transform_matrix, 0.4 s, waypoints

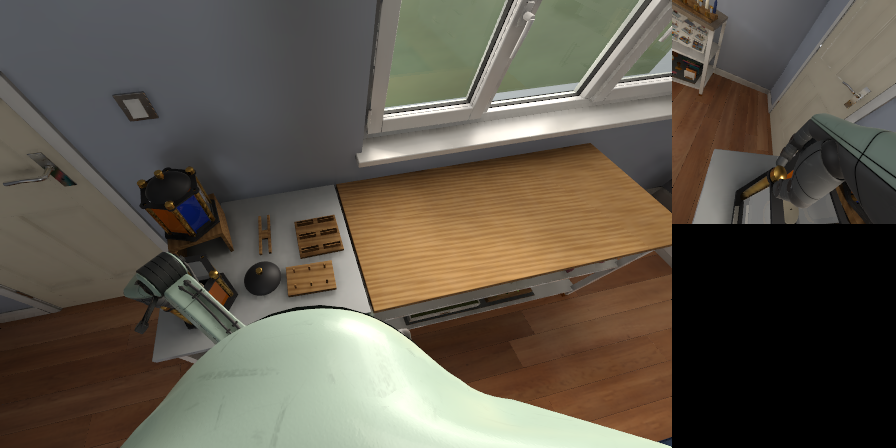R 431 406 931, 0 0 -100, 46 89 0, 9, tips 14 36 149, 26 73 150, 8 54 84, -13 50 74. Base. Camera 101 -13 1667, 56 -10 -82, -18 -98 0
matrix: -0.887 0.463 0.001 0.431 0.463 0.887 0.001 0.406 -0.001 0.001 -1.000 0.931; gripper: 0.009; thumb: 0.014 0.036 0.149; index: 0.026 0.073 0.150; middle: 0.008 0.054 0.084; ring: -0.013 0.050 0.074
base: 0.000 0.000 0.000

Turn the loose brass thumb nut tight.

matrix: -0.886 0.463 0.001 0.430 0.463 0.886 0.000 0.405 -0.001 0.001 -1.000 0.931; gripper: 0.014; thumb: 0.021 0.031 0.149; index: 0.021 0.079 0.150
